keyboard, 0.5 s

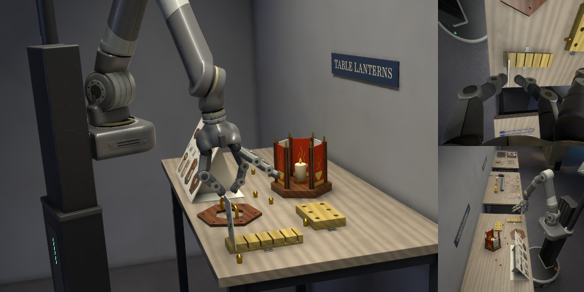R -5 437 1386, 12 99 3, 97 -13 21, 13, tips 0 -19 176, 30 125 157, 0 17 178, -30 125 157. Base. Camera 614, -1 23 97, 100 6 0

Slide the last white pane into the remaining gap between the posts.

> a3 f20
